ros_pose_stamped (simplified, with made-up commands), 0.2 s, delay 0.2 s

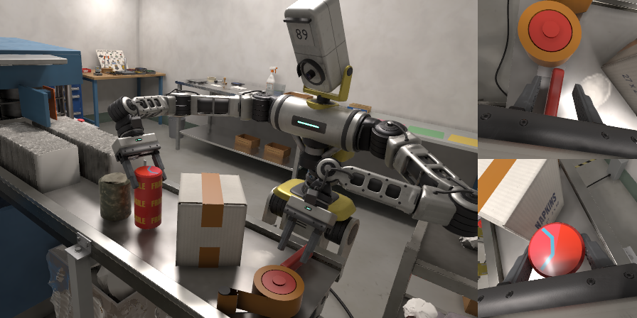R 548 -207 152, 7 66 -75, 100 -10 0, 71. L 417 172 69, 51 -2 -86, -3 -100 0, 52. Base. Camera 1035 467 541, -74 -58 -36, -64 76 10
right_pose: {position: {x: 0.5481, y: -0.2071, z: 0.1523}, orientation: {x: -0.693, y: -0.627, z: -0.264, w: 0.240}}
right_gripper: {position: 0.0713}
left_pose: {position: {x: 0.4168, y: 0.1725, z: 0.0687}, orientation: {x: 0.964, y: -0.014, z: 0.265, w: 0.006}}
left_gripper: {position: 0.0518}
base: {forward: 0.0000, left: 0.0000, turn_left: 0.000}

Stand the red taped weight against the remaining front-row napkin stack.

right_pose: {position: {x: 0.4914, y: -0.2778, z: 0.1633}, orientation: {x: -0.695, y: -0.622, z: -0.268, w: 0.240}}
right_gripper: {position: 0.0608}
left_pose: {position: {x: 0.4394, y: 0.1709, z: 0.1370}, orientation: {x: 0.941, y: -0.117, z: 0.313, w: 0.046}}
